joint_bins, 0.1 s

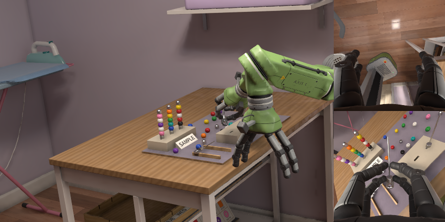R joints -29 -9 44 69 97 108 -27, 562 -144 126, 51 -57 -65, -86 -38 -34, 2, tips 18 -9 144, 18 9 144, -18 14 147, -18 -14 146. L joints 36 -17 76 56 117 152 -132, 409 435 157, 0 -1 -100, 84 -54 0, 126, tips 18 74 147, 18 -74 147, -18 -74 147, -18 74 147. Torso joints 691. Base. Camera 350 1729 676, 21 -94 -27, -98 -19 -11

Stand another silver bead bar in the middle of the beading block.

127 111 120 139 116 96 138 1 128 128 128 128 128 128 128 128 128 128 128 128 128 128 128 128 128 128 128 255 128 128 128 128 128 128 128 128 128 128 128 128 128 128 128 128
